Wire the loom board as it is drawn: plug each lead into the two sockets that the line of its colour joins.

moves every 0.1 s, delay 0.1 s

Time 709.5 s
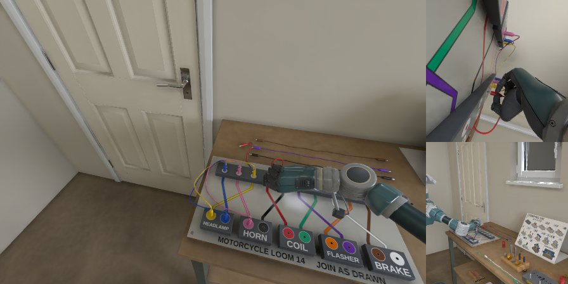C544 R548620334458548577411494455000t517535606i519555608m506545563r490543556l478542551e622582237

hold
hold
R499501499
hold
hold
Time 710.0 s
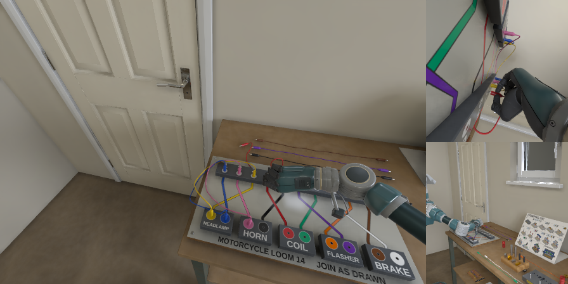C544 R548620335458548577411494455000t516535606i519555608m506545563r490543556l478542551e622582237

Rt503515492i503486490r500500501
R499502499t505523485i506478483m500499501r500499501
R499503499t506528480i507475477
R499504499t506528479i507474476
R499505498t506528479i507473475m500501500r500501499
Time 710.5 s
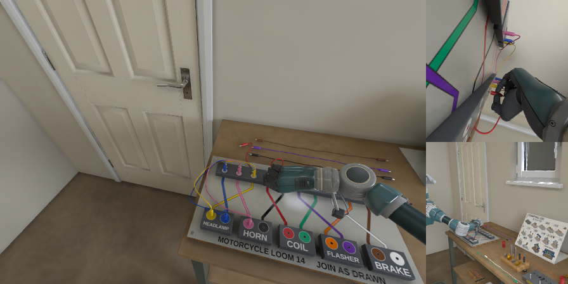C544 R548620335458548577411494455000t516536606i519555609m506544563r490542557l478542551e622582237

R499505498m500501499
R499506499e500498501
R498505499e500498501
hold
hold
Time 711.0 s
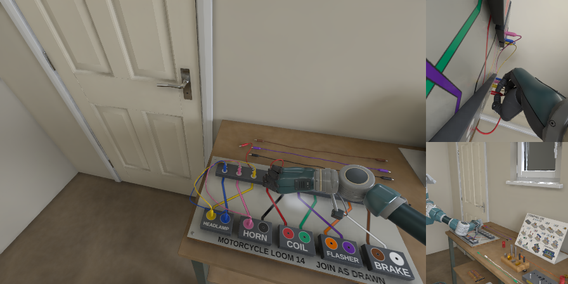C544 R548621335458548577411494455000t516537606i518556609m506545563r490543556l478542551e622582238

R499503499
hold
hold
R499505499
R499508499499500500500
R500510499e497510499
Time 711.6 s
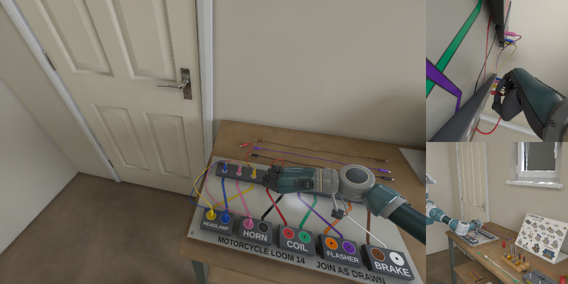C544 R548621335458548577411494455000t516538606i518556609m506545563r490543556l478542551e622582238

R500512499498500501500e496512498
R501513499t507526481i508472473e496512497
R501513499499500501500t507526480i507472475e497509498
R501510499
R500509498499500500500
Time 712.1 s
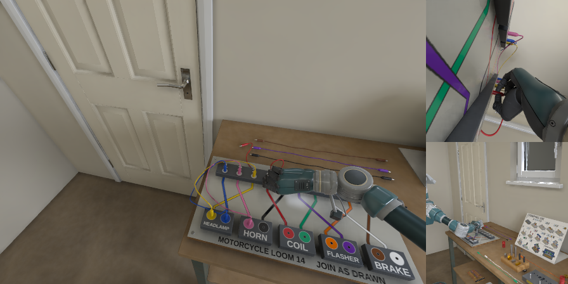C544 R549623335457548577411492455000t514539605i518557609m506545563r490543556l478542551e621585238

R499508498
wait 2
R498504498500500498500
R498501498501500497500
R498500498
R498500498
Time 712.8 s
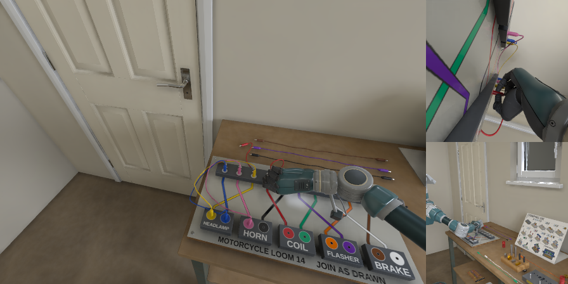C544 R549623335458548577411493456000t514539605i518557609m506545563r490543556l478542551e621585237

hold
R498500498
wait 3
Rt504514491i504483489
Rt499500500i500499500
Rt500499500i500501500
Rt500499500i500502500
Rt501498500i500503500
